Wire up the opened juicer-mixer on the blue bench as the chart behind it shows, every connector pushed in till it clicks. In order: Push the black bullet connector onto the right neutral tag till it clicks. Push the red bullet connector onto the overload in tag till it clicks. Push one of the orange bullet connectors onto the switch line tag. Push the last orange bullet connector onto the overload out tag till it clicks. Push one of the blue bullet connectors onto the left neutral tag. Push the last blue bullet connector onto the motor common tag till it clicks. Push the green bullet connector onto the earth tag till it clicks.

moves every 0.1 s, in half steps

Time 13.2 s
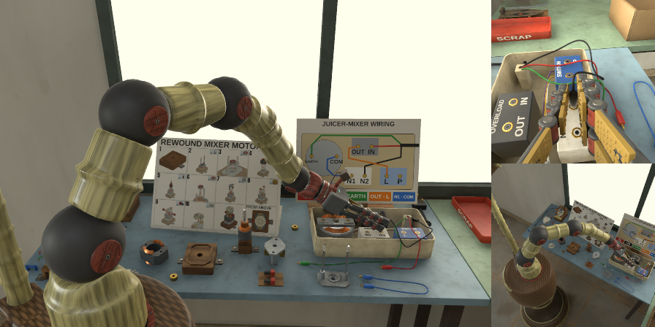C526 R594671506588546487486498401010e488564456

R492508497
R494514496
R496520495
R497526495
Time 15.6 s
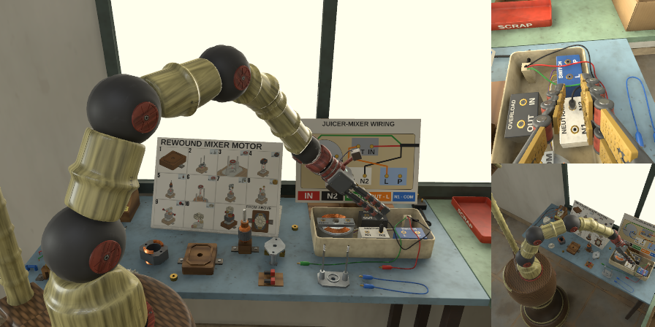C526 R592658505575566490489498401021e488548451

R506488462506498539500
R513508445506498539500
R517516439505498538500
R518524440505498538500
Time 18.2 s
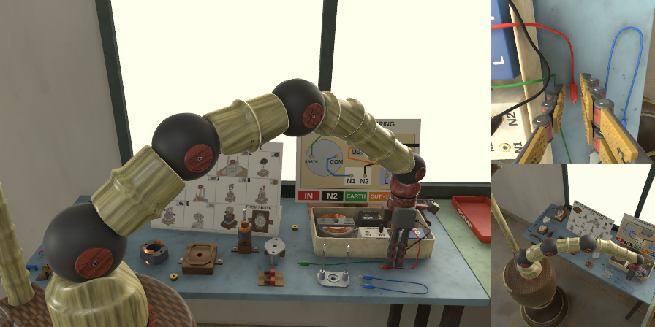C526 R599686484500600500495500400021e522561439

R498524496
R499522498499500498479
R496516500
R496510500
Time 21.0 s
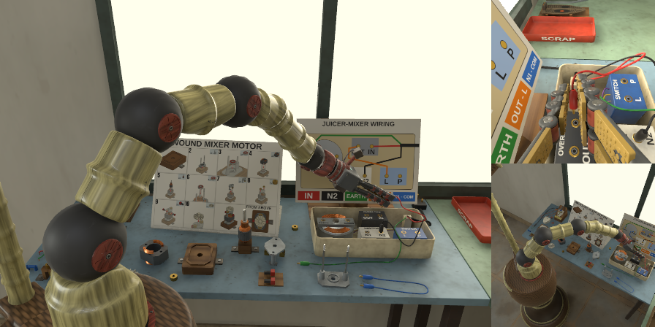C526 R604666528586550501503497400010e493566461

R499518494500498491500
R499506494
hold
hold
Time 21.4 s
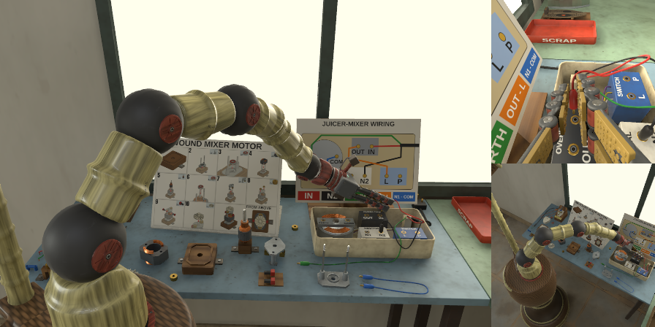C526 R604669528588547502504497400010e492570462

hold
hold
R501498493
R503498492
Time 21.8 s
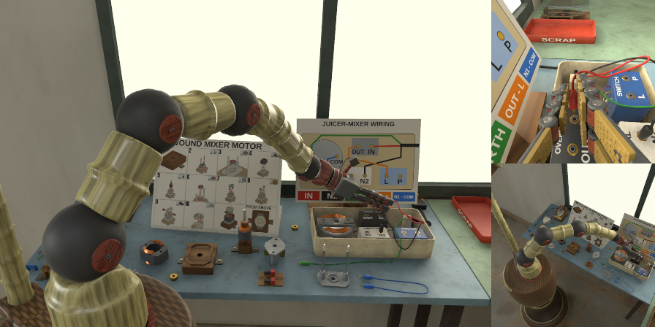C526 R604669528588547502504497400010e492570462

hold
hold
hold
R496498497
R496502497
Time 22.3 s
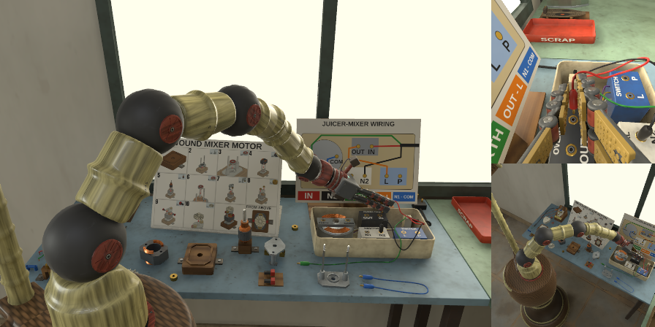C526 R604669528588547502504497400010e493570461

R495506498
R495508498
R495506498
R495506498
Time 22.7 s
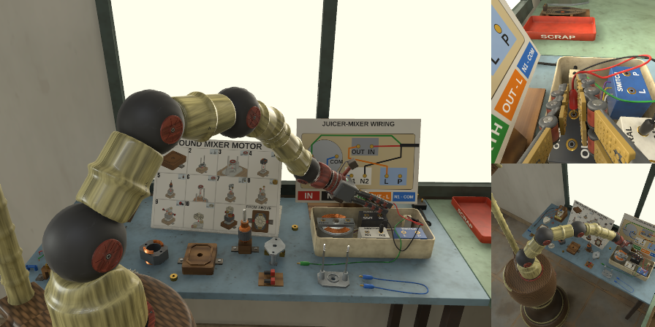C526 R603671528588547502504497400010e492571462

R494504496
R491504495
R488502494
R484502494
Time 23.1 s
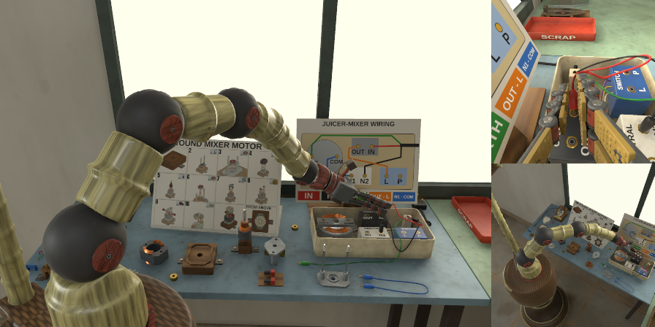C526 R603672528589546502504497400010e492572462

R482502495
R480504496
R480506496
R482508495
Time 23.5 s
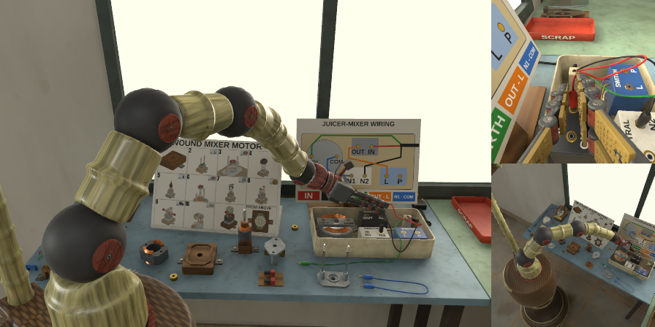C526 R601671528589545502504497400011e491571462

hold
hold
hold
R491506495
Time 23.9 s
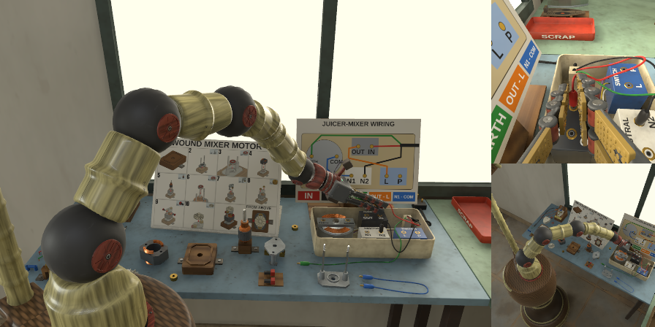C526 R600671528589546502504497400010e490571462

R491504495
R493506495
R493510495
R495516494
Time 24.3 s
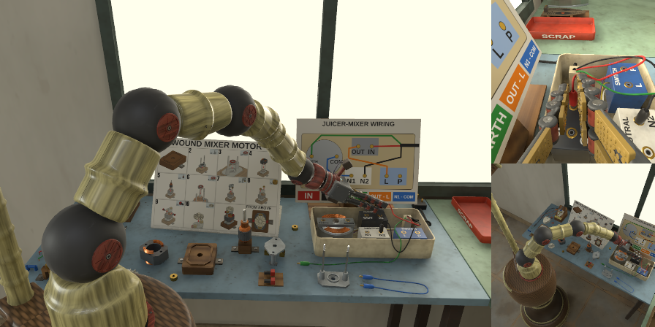C526 R600671528589545502504497400010e490570462

R495524494
R497530493
R498532492
R500530491500500504500
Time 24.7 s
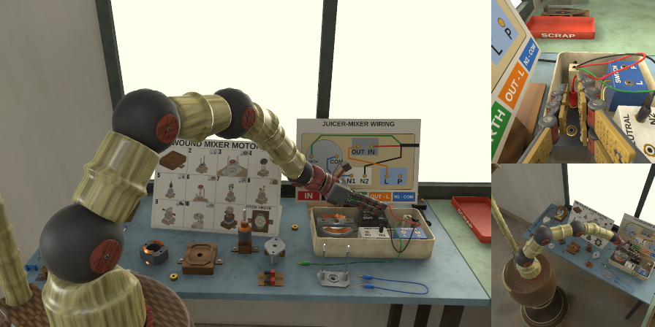C526 R600672527589545502504497400011e491572463

hold
hold
hold
R497510495500500504510
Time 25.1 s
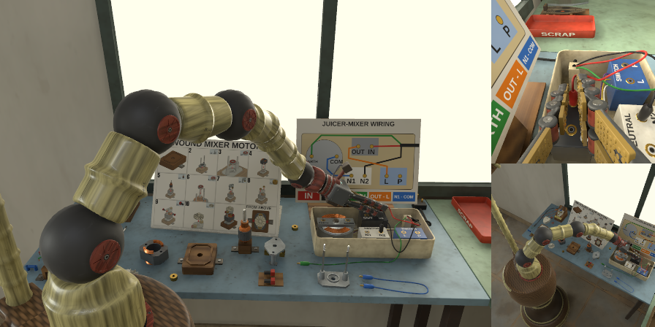C526 R600673527589545502504498400010e491573463

R498502496
R498500496
hold
hold
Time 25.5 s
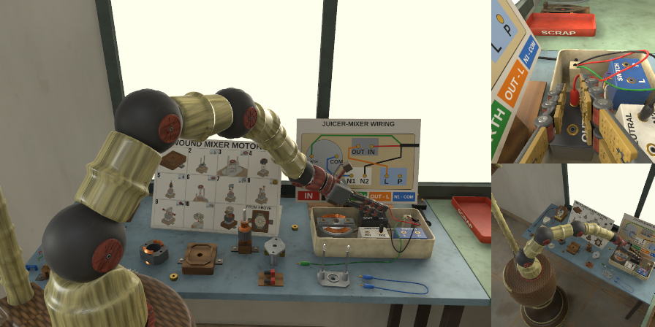C526 R600673528589546502504497400020e491572463

hold
hold
R499496494
R496480495
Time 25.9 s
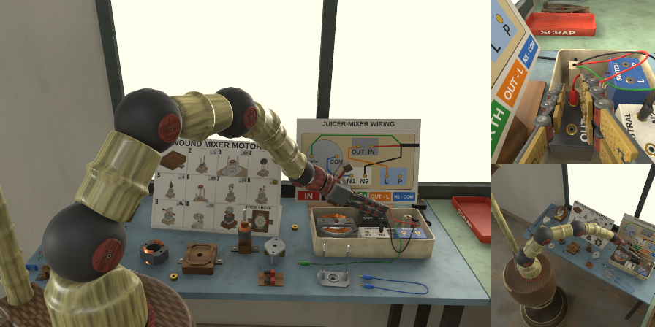C526 R600673527588547502504497400021e491571462

R491458495499502503500e494482496
R488424497501508511500
R484404490500514518500
R489396468501516521500
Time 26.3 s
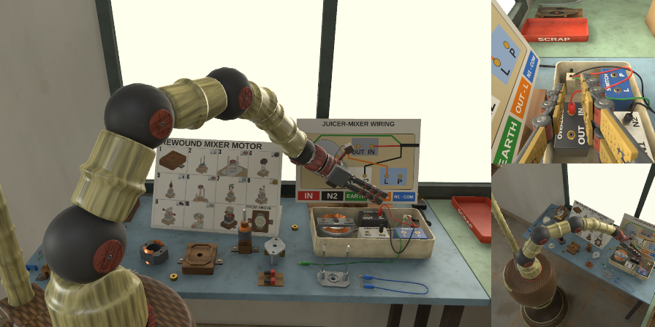C526 R597658526584554497498497400021e488560460

R486412443502518523500
R458436440501520521500
R420462454501520521500
R394482473503520521500
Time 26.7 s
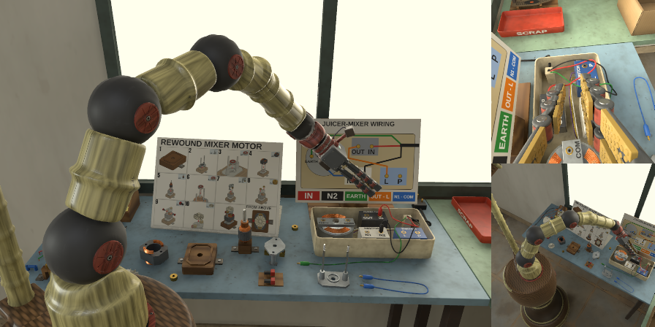C526 R586647516574566488486498401021e484543454

R387488486503522521500
R385492491502522519500
R384494494502522519500
R385494496504524518500
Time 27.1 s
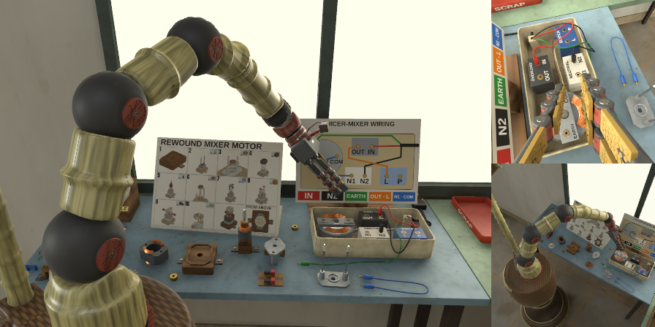C526 R562646515563575480471498404021e474535454

R385494496507524519500
R385496496506524517500
R386496497506524517500
R384498498506524517500
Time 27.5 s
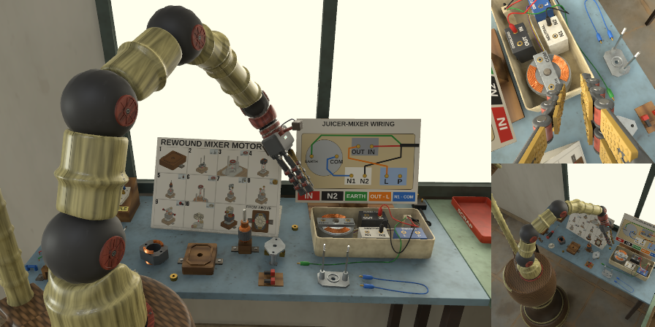C526 R538645515550582474456499410021e466530453

R385496500508524516500
R385498500507524514500
R385498500509524514500
R382498499509526514500
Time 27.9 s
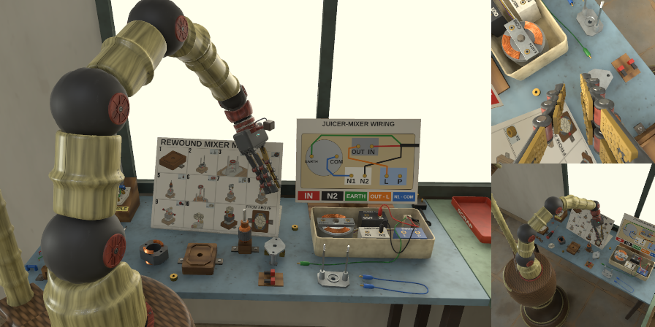C526 R514645515539588472442500419021e458526452

R382498499509526514500
R383498501508526512500
R383500501508526512500
R382500504510526511500
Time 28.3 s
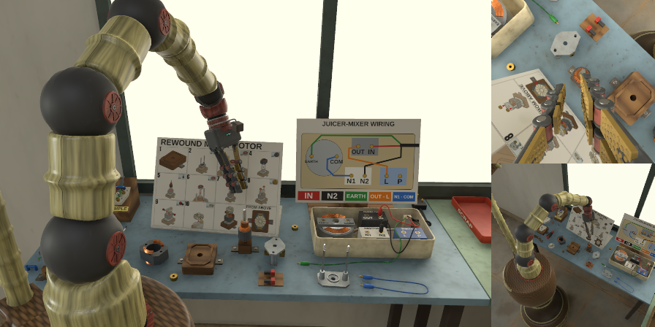C526 R489645516527592472428500430021e451523451

R383500505509526509500
R383500505509526509500
R382498508509526509500
R383498510509526509500
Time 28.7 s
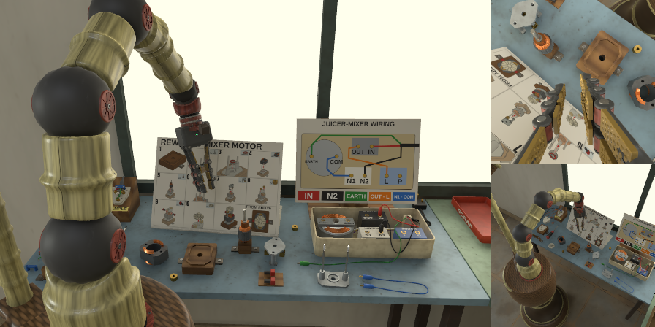C526 R465646518518595474417500444021e443521450

R384500512510526506500
R383500514510526506500
R381500515510528506500
R383500519510528506500
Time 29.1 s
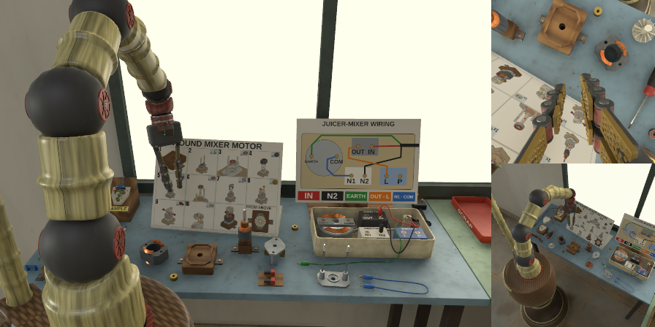C526 R441646522510597477408501461021e435520450

R384502522510526506500
R384502527509526505500
R386504531509528505500
R386504535509528505500
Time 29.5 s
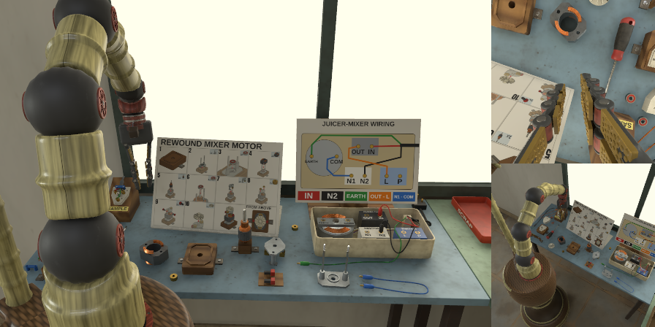C526 R417648528505598482402501479021e426522452

R388504540509526505500
R391506546508526503500
R395506555510528502500
R402508565510528502500
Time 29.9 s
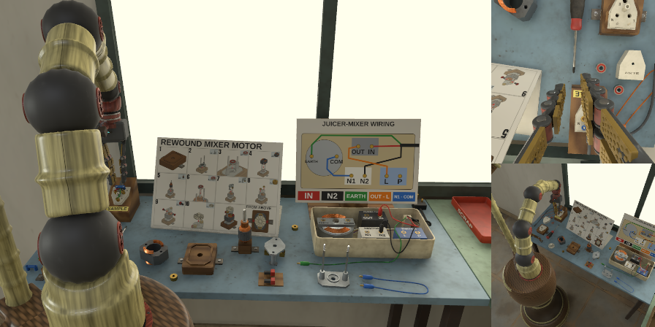C526 R395649539501599487400501498021e417527458

R410510572508528503500
R417514580507528501500
R422516587509528500500
R427520588509526500500
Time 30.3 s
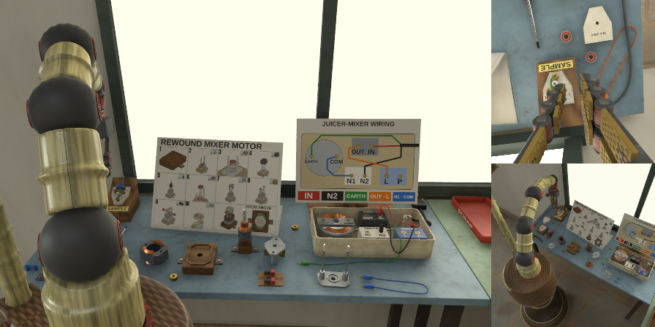C526 R378653556500600491402501517021e408539468

R429526588509526500500
R431538582509528500500
R436554575509528500500
R454578553507528501500
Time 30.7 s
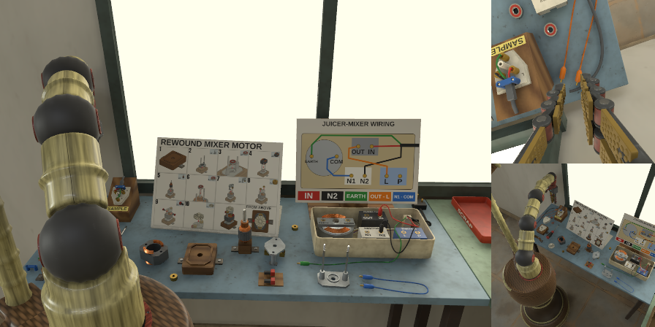C526 R364662573499600495407501536021e400558480

R475596530506526499500
R489596510508526498500
R496584500508524498500
R498562496506518499500
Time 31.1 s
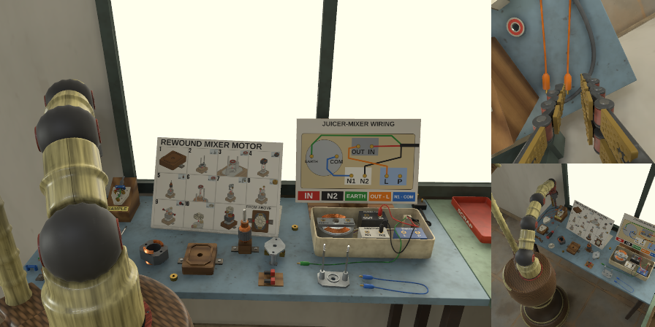C526 R361682576500600499414501552021e397571484

R501542497504512500500
R501520497
R501506497
R501496497
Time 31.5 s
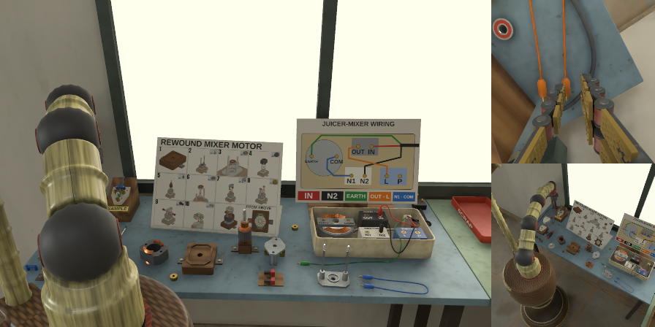C526 R361686576500600500416500555021e396575485

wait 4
R501494497
hold
hold
hold
R503500488
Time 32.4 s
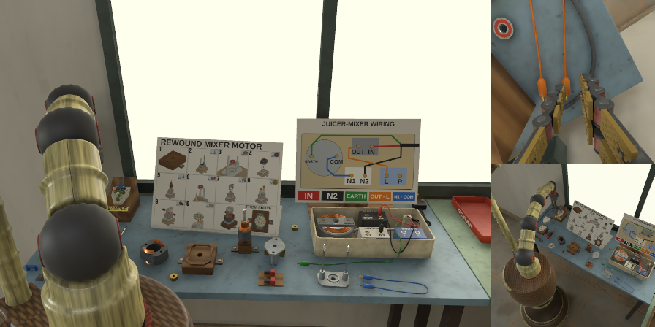C526 R361686576500600500416500555021e396575485

R504504480500502500500
R504506476
R502506477
R501514484
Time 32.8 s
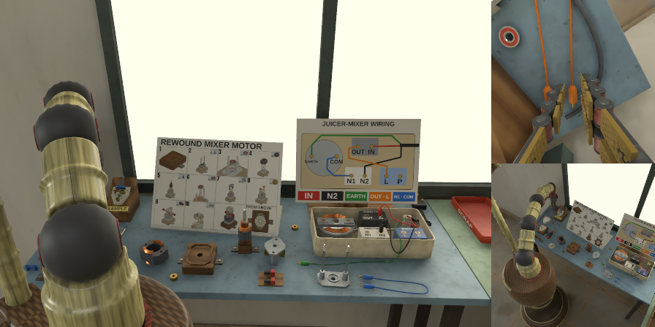C526 R362688572500600500417500556021e396572483

R501520493500500500479
R503520496
R501510497
R501500497
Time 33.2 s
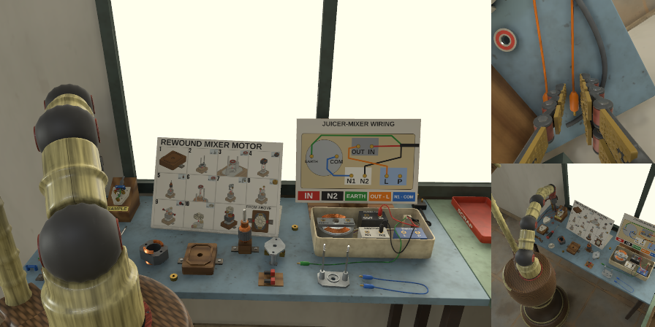C526 R362692572500600500417500556016e396574484

hold
hold
hold
hold
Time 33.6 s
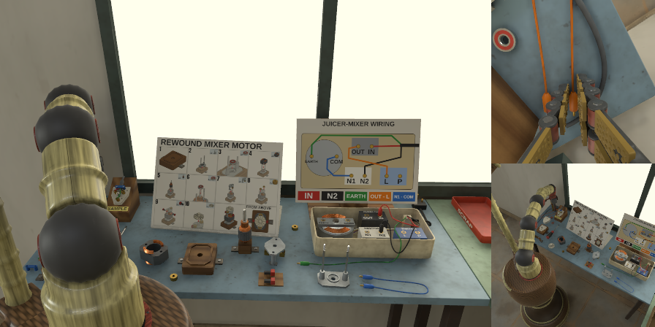C526 R362692572500600500417500556010e396574484

hold
R502486495
R502470495
R501444497
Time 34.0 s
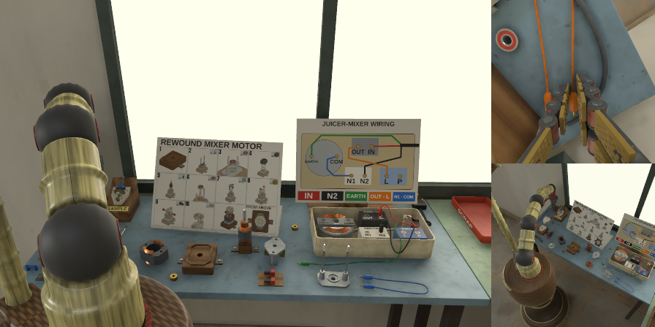C526 R362690572500600500417500556010e396573483

R503426496
R504414498
R508412498
R511414499
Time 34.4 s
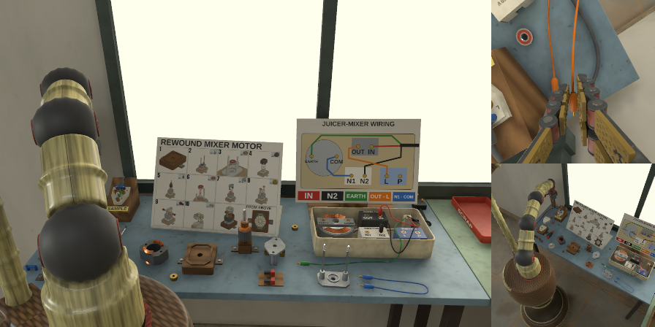C526 R363674572500600500417500556010e398563481

R512416501
R513424498
R511434499
R508450498
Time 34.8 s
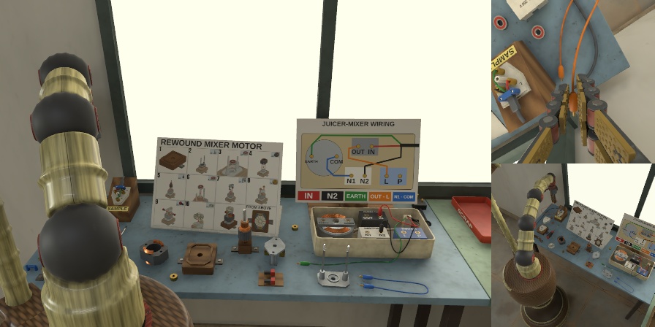C526 R365659572500600500417500555010e400555478

R505464497
R505482496
hold
R501496497
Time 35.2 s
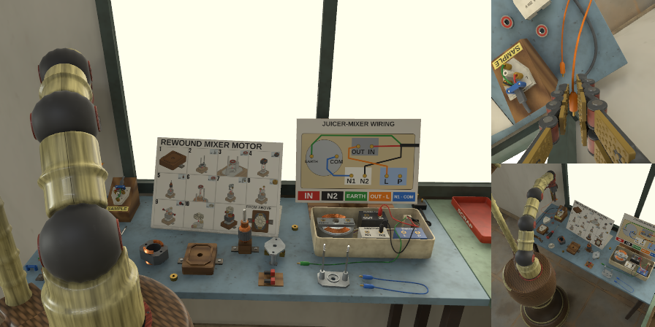C526 R366655573500600500417500555010e400553478

Re498530505
hold
hold
hold
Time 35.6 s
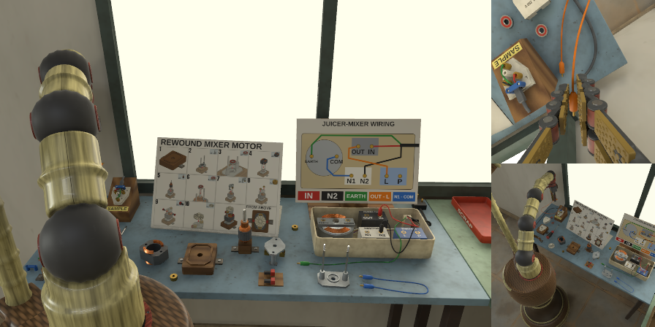C526 R366655573500600500417500555010e401553478

hold
hold
hold
hold
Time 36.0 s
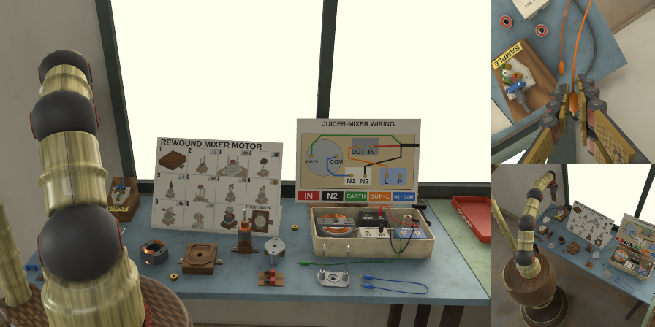C526 R366655573500600500417500555010e400554478

hold
hold
hold
hold
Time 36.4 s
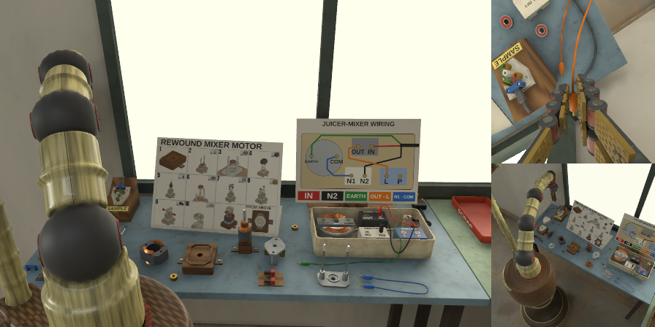C526 R366655573500600500417500555010e400553478

hold
hold
hold
hold
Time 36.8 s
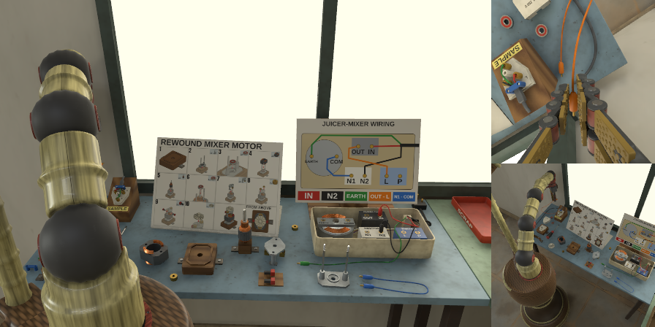C526 R366655573500600500417500555010e400553478

hold
hold
hold
R500492496
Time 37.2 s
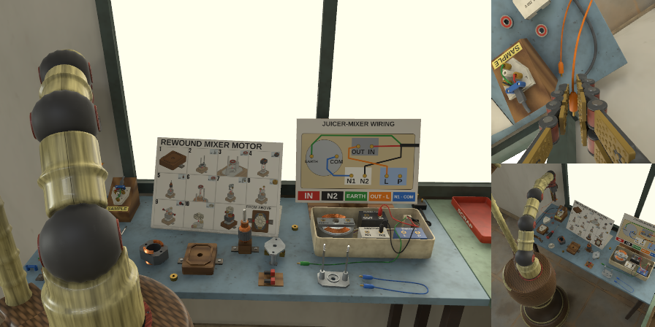C526 R366655573500600500417500555010e400553478

R500478496
R503456496
R505426496500496500500
R506404495500490500500
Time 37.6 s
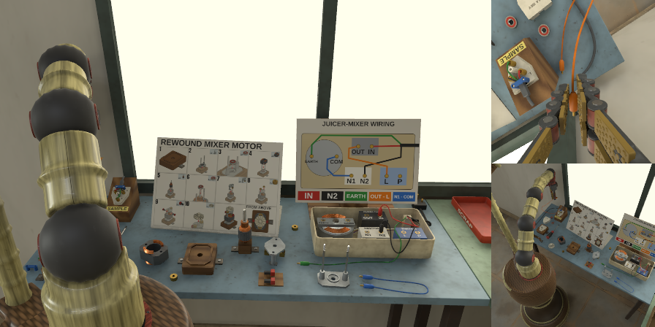C526 R366647573500600500416500555010e401550476

R511390495500484500500
R512388492500478500500
R508386494500476500500
R500384496499476498500
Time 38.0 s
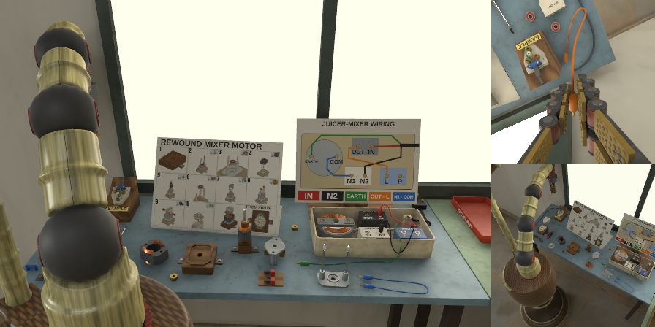C526 R368625572500600501409499542010e403541472

R494384496500476500500
R489386496502476499500
R491386495504476500500
R494386492507476501500
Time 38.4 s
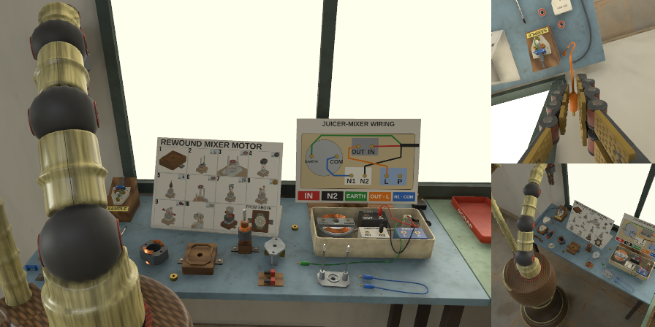C526 R366601572500600502403499525010e403536471

R499386485508476503500
R507388472505476502500
R519396456502476499500
R529406441496476497500
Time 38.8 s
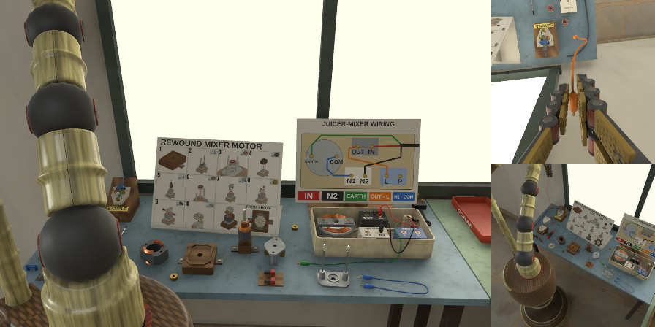C526 R367579568498600506400497508010e405528465

R542424426494476496500
R550440416491476495500
R558458408491476495500
R560470404494474496500
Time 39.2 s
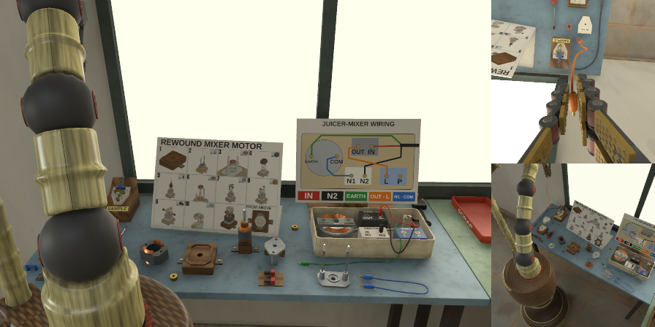C526 R377566552499600502400500490010e412514452

R564482403496474497500
R567490403497476499500
R568494407497476499500
R573496412497476499500
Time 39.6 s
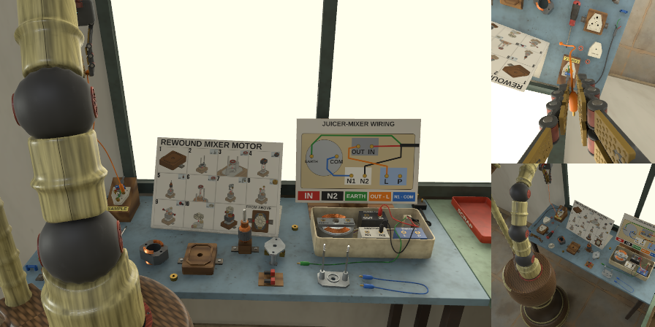C526 R391564532500600501404500472010e421502431

R580496417499476498500
R584496422499476498500
R591494427499476498500
R595496434497476499500
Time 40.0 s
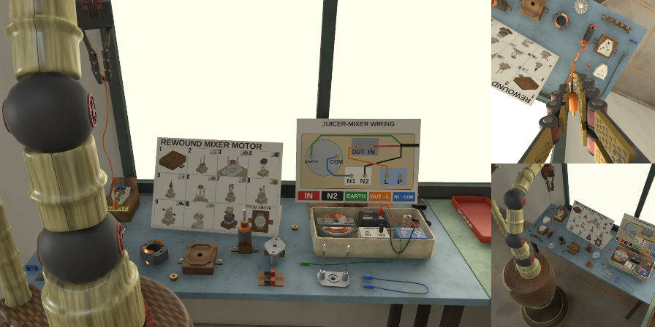C526 R408564516500600501410500456010e429496412

R597496440497476499500
R602496444499476498500
R605494450499476498500
R607494455499476498500
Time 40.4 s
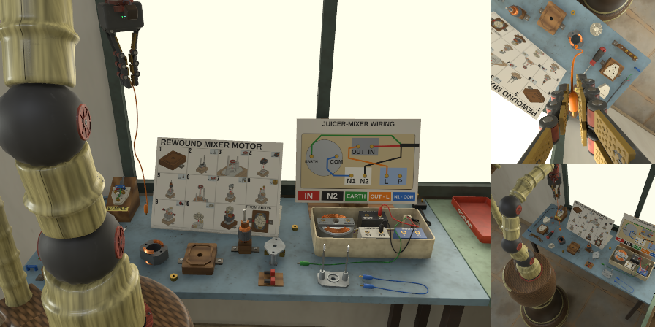C526 R429564505499600500420499441010e433494400

R610494460498476496500
R611496464498476496500
R611496469498476496500
R612494470499476498500
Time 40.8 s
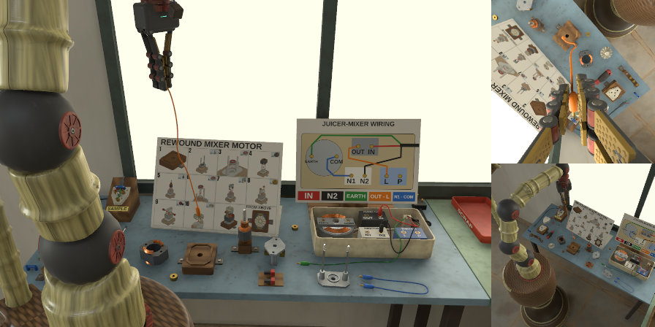C526 R452564498499600500431499427010e435493394

R614494474501476497500
R616494478501476497500
R615494480498476496500
R616494482498476496500
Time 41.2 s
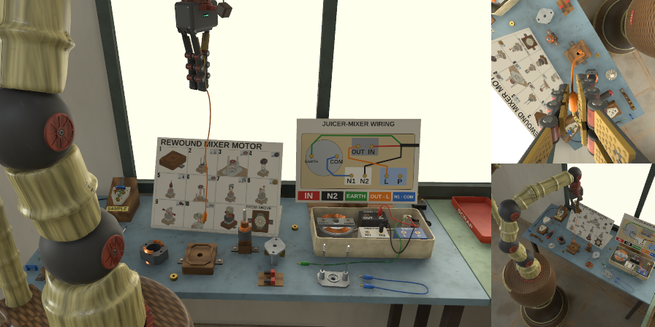C526 R475563493499600500445500416010e437493396

R616496482499476498500
R616496482501476497500
R615496480501476497500
R615494480501476497500
